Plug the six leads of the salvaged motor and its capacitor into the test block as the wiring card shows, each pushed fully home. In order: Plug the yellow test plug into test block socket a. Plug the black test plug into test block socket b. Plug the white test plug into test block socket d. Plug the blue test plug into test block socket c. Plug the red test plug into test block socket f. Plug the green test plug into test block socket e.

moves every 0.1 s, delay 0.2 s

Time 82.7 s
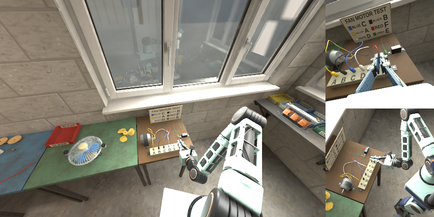C544 R529686353479542589597500523003e587587324

R501512500496500499500
R501514500
R501516500495501499500
R501519499494500499500
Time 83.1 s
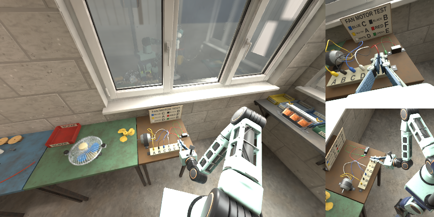C543 R529686354479542589597500523003e587588325

R501520499
R500516501495500499500
hold
hold
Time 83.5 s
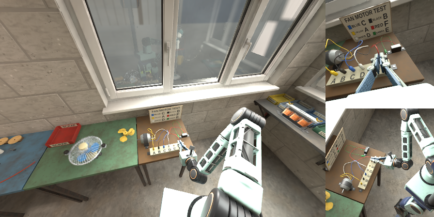C543 R529687354479542588597500523003e587588325

R500509501497500499500
R500502501499500499500
R500501501500500500500
R500500502
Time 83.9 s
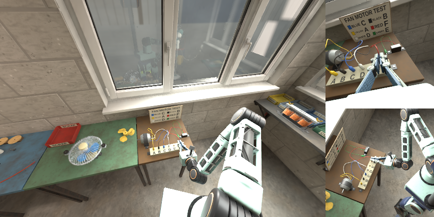C544 R529687353480542588597500522003e587588324

hold
hold
R500501501499500500516
hold
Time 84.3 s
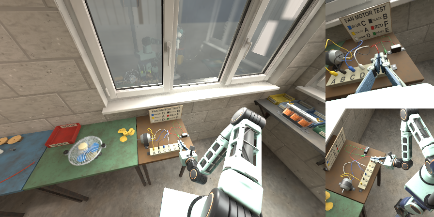C544 R529687353480542588597500522003e587588324

hold
hold
hold
hold
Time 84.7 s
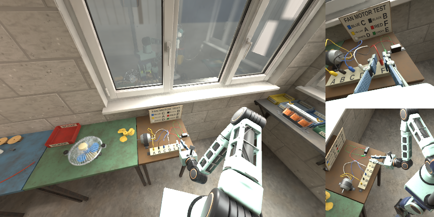C544 R529687353480543588597500522022e587588324

R506503488
R513504479499500499500
R515501486493500498500
R513498499486499496500
R510496506483499495500
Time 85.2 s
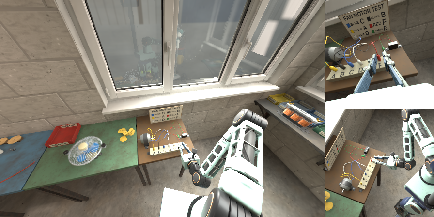C544 R533688347480545587597500522022e589589323

R509496508482500495500
R507496510482500496500
R505496513482499496500
R503497514482499495500
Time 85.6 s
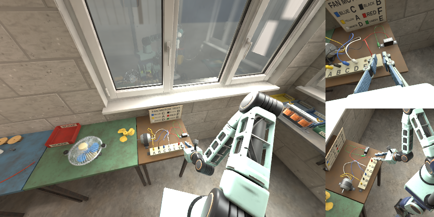C544 R537687350483566573597499523022e585566321

R499497515481500495500
R497498514481500496500
R495499514482499496500
R495501514482499495500
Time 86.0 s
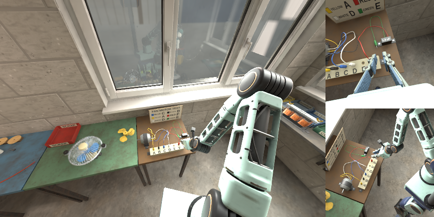C544 R538685356488584553597498525022e570543317

R494503514482499495500
R494504513482500496500
R494505512482500496500
R494507511482499495500
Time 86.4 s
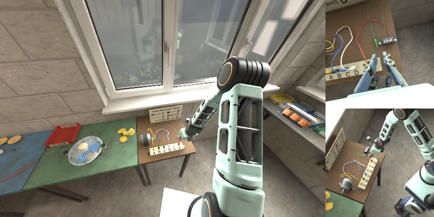C544 R536686363494596528596498527022e551535317

R494508511482499495500
R494509511482499495500
R495509511482499495500
R495509511482499495500
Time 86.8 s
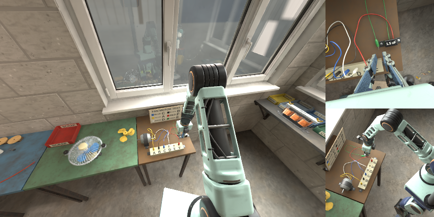C544 R534689368500600501596499528022e531541323

R496509511483499495500
R497508511484499496500
R496507511485500496500
R497507510489500497500
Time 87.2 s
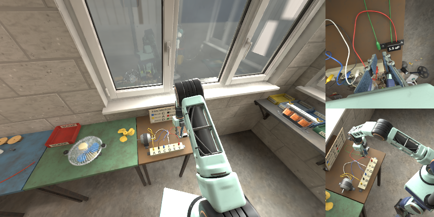C544 R532692373508596475596499530022e522557331

R497506509492499498500
hold
R500501502499500500500
hold
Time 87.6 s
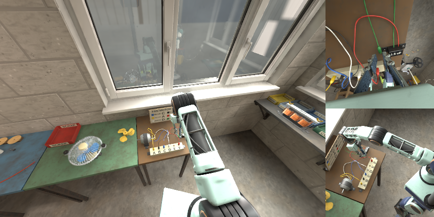C544 R530695377513591460595500530022e521576336

hold
R502503501501499500500
R503505502
R502507503501499500500
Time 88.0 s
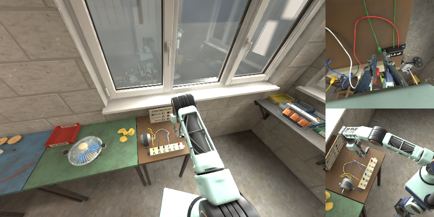C544 R530695377513591459595500530022e521578336

R500509504500499500500
R499509504500499500500
R499507505
R499503503
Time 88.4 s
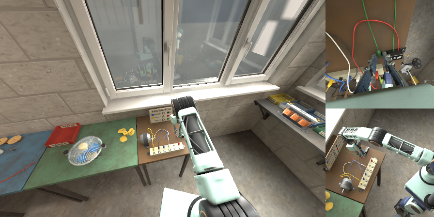C544 R531699379513591460595500532022e522581337

hold
hold
R500500500500500500478
hold
hold
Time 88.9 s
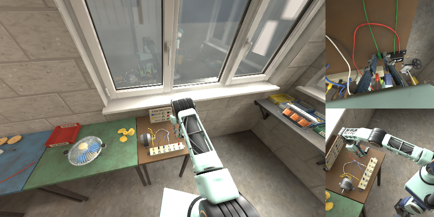C544 R531700380514591461595500532022e522583337

hold
hold
hold
hold
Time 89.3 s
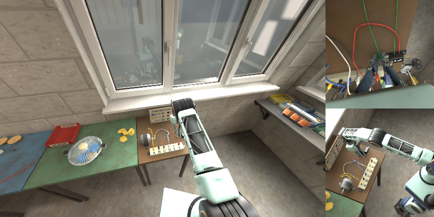C544 R531700380514591460595500532012e522583337

hold
R499485501502500500500
R498469501505500501500
R497458501511501503500
R497457499515501504500e496430478
R495459498517501504500
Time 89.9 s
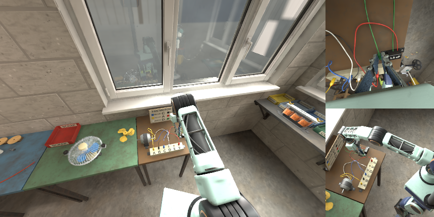C544 R530693380513592464595499532012e521575336

R494465496517501504500
R493471495516501505500
R493475494516500505500
R493481493517501504500
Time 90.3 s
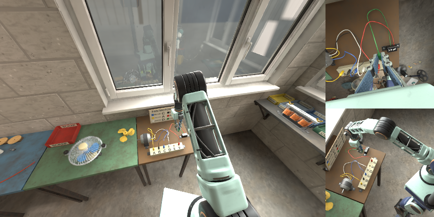C544 R528676380506599489595498530012e521546324

R491487492517501504500
R492492490517501505500
R492497489517501505500
R493501488518501505500
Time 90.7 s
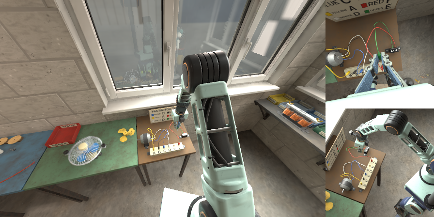C544 R525668376499599515596497529012e524529312

R494505487518500504500
R494509485518500504500
R494512484518501505500
R494514484518501505500
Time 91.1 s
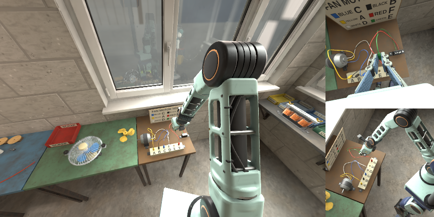C544 R522668371493591540596496527012e537524308

R495517483518500505500
R497520481519500505500
R498521479519501505500
R500521479518501504500
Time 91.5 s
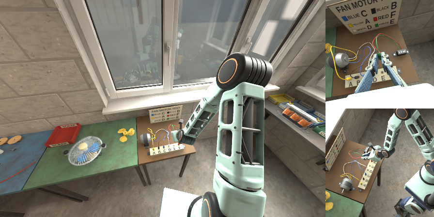C544 R519674363487577563597496525012e551535318

R502520481516501504500
R503517484513500503500
R503513487510500502500
R502507493506500501500
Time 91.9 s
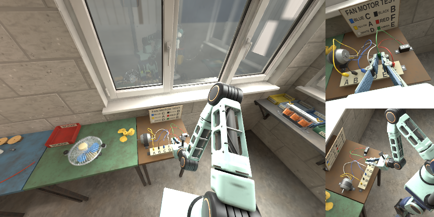C544 R519683354483557580597498523012e557566333

hold
hold
hold
hold
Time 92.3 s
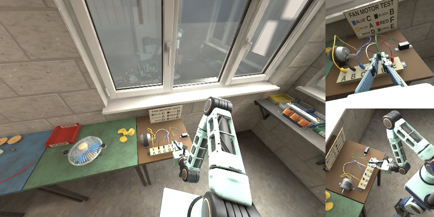C544 R519686350481548586597498522012e558581336

R500500500
hold
R500501499501500500500
R501504498503500500500
R502506497504500501500
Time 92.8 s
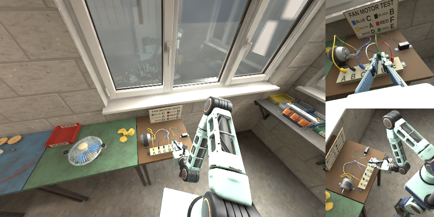C544 R519686350481548586597498522012e558581336

R502507498504500501500
R501506498503500500500
R500506499
R500505500
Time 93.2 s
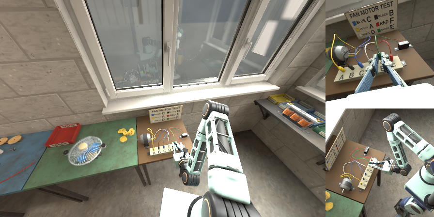C544 R520689349481543588597498522012e558588336

R500505500
R500504500
R500504500499500500500
R500503500
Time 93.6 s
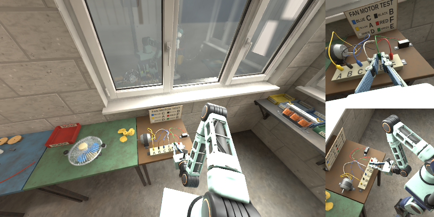C544 R520691349481543588597497522012e557592337

R500502500
hold
hold
R500503500
R500506500499500500500
